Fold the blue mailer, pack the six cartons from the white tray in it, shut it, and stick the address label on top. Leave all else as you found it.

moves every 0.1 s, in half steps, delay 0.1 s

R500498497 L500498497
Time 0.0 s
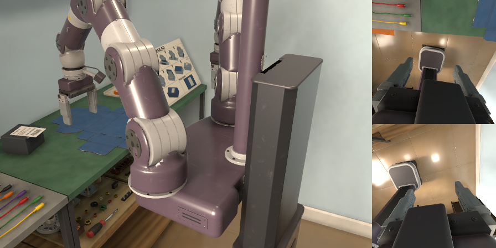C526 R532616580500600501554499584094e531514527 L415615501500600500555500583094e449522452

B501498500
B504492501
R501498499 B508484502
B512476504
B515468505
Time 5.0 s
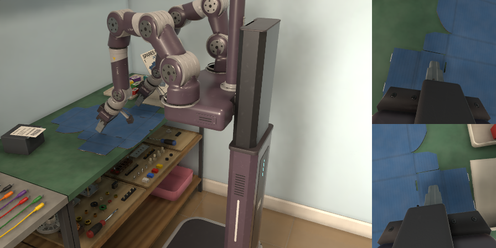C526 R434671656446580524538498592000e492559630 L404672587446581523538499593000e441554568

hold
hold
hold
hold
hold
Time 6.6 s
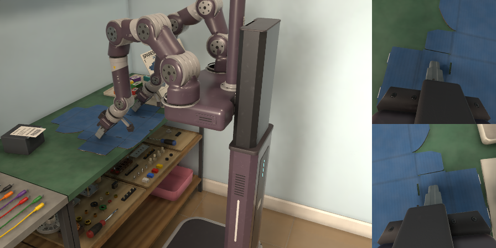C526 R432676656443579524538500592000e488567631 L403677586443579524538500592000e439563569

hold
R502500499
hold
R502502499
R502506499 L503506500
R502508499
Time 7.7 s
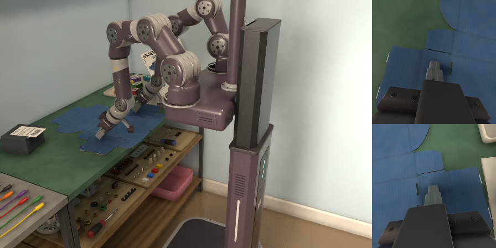C526 R432677656443578524538499592000e488568631 L403678586442578524538500592000e439564569

R522502482499504498500 L510504487499506498500
R531502475499506498500 L515504480500506497500
R534502472499506498500 L516504479500506497500
R533502473499506498500 L519504479499506498500
R531502478499506498500 L518504480499506498500
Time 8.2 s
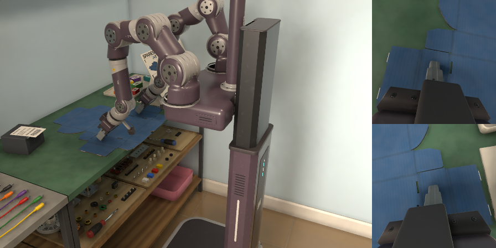C526 R437677651444578526542500591000e489566629 L405678583444578527542499591000e438563567

R531502478499506498500 L519504482499506498500
R529502479502506499500 L516504482497506497500
R520502484 L513504487
R509502492499502498500
hold
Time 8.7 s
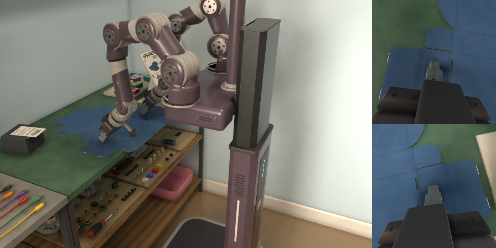C526 R443677647445578529546499589000e490565625 L408678580445578529546499589000e437563564

hold
R511502494500502500500 L505504496500504500500
R518502490500506500500 L505504496500506500500
R516502492 L503504497499506498500
hold
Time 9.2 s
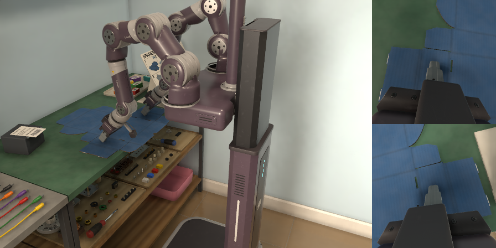C526 R445677646445578531549500587000e491565624 L408678580446578531549499587000e437564564

hold
hold
R502486499 L503488497
R505474496499500498514 L499474498502498499514
R512474483497502497509 L481464508523490497513
R523488465494502492517 L466464515546484491513
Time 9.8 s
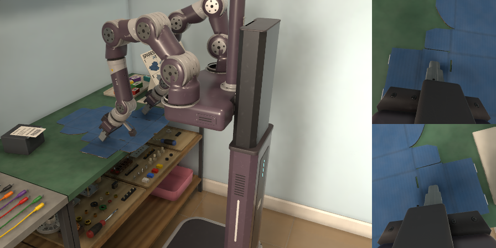C526 R445675646446579530549500587000e492562623 L408676580447579531549499587012e437561563

R529496456492502491500 L454466517557480485500
R527498457492500491509 L452470514560482482515
R528500459492500491500 L455472511559486480500
R530500458494500492508 L454470509560488479513
R529498456494498492500 L454472507559492475500
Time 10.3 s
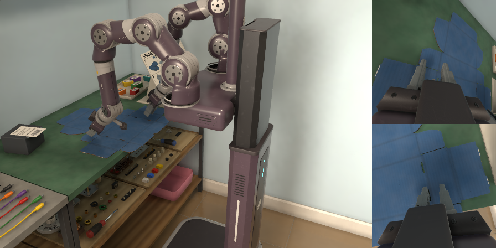C526 R452673636453584526550502587026e493557618 L397668585450565557532453582036e430561550

R529498456495498491509 L454476507561498474514
R529498456495496491500 L454478507560506472500
R529500456495496491508 L451480506557514472515
R530500458497494493500 L449482510550526472500
R530498458498494491509 L451484516541536474516
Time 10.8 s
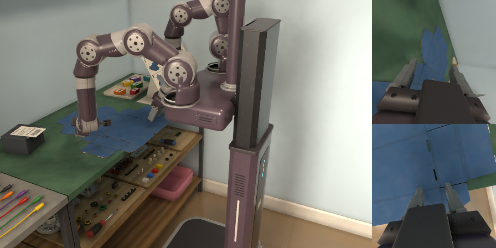C526 R459673625458588522549502587051e493554611 L386662587461542582515415551076e420572535

R529498456498492491500e471488467 L455486521526550481500
R527500460498492491500 L462490526511554488500
R517500476 L477496516502536496500
R508500491
hold
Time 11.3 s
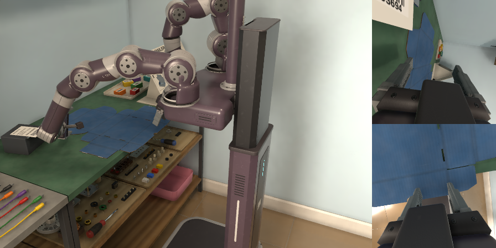C526 R465673614464591519544499590060e490551604 L374660592505524597511403523094e414591531

L504496502500500500500
hold
hold
hold
hold
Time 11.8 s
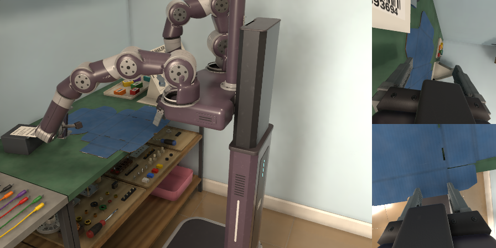C526 R466673614464591518544499590060e490551604 L374659592505524597511403523094e414592531

L506496501
R504498499
hold
L503498500
hold
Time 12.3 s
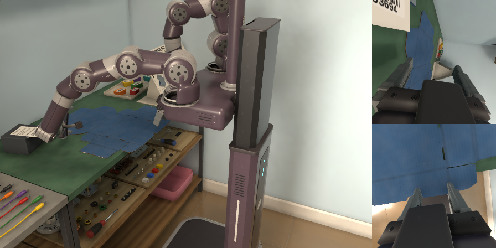C526 R466673614464591518544500590060e490551604 L374659592505524597511403523094e414591531

hold
R503516500
R502530499
R500530500
R500522500
R501516502
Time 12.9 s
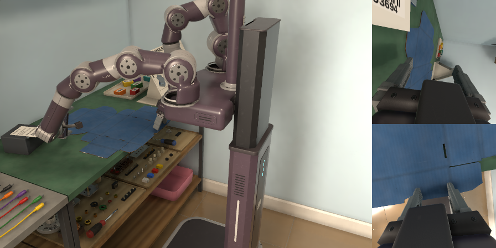C526 R466678614464591518544499590060e488556603 L374659592505524597511403523094e414591531

R501516502
hold
hold
R503500500
hold
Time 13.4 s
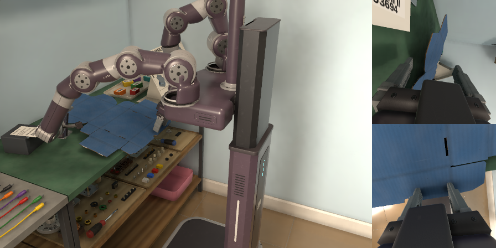C526 R465681614463591518544500590060e487559603 L374659592505524597511403523094e414591531

hold
L505506525
L508512551
L509518565502500499500
L508518563
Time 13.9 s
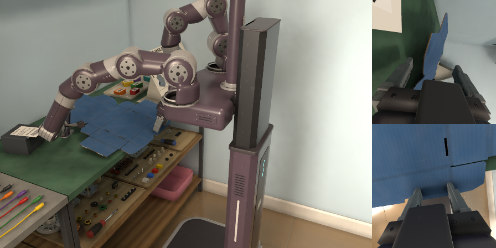C526 R465681614463591518544500590060e487559603 L375661599506524597511403523094e414593535

L508518561503500500500
L508514558
R503492500 L506508536
R501480502501500502500 L504502515
R489466506503500507500
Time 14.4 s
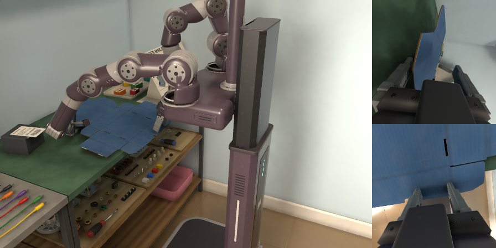C526 R466680614464591518544500590060e488558603 L376665611506523597511403522094e417600543

R472458510508500516510
R451466516512500524500
R432480521515500531509
R421490526518500535500
R424496523518500535500
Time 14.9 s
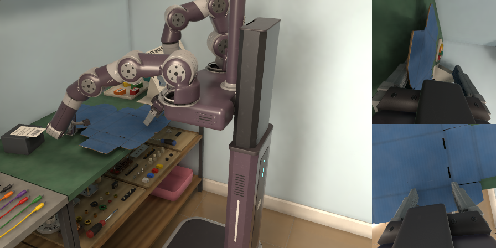C526 R454672618447581526543500590079e488556603 L376665611506522597511403522094e417600543

R444510517514500527500
R469524510508500519500
R488526504503500510500e482544497
R498520501e482528497
R502512499e487514497 L503498500
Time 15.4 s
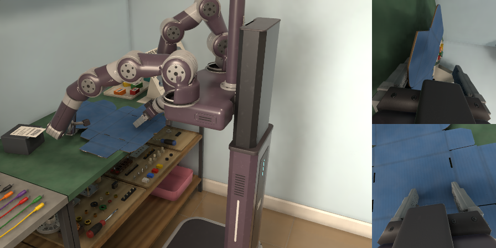C526 R443676621434568532544500590079e484568602 L376665611506522597511403522094e417600543

Re496508498
R504508502
hold
hold
R504510502
R504512502
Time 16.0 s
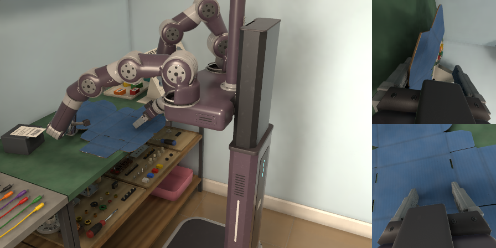C526 R443677620433567532544500590079e483569602 L377665611506522597511403522094e417600543

L501498502500500500500
hold
hold
hold
L510474497503510510500
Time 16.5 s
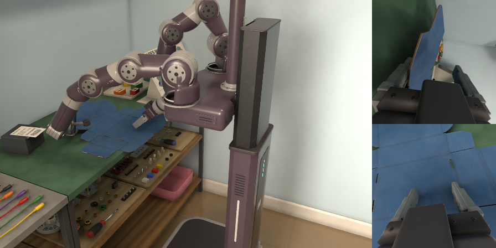C526 R442677620433567532544500590079e483569602 L376666611506522597511403521094e417600543

L519450492506520523496
L524446488507524528500
L528454490506524529495
L531462490504524530500
L531464490504524530495
